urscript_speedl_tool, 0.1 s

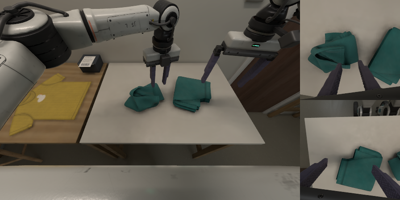R 285 293 301, 0 100 0, -98 0 17, 128. L 41 360 360, 0 100 -1, 95 1 32, 46. Base. Head 0 54. Camera 1291, 0 81 58, 100 0 0

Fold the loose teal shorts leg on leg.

speedl(in_tool([0.000, 0.000, 0.000, 0.00, 0.00, 0.00]), a=5) # right
rq_move(0) # right
speedl(in_tool([0.006, 0.067, 0.135, -0.04, 0.02, -0.19]), a=5) # left
rq_move(171) # left
set_base([0.000, 0.000, 0.00])
set_head([0.00, 0.00])
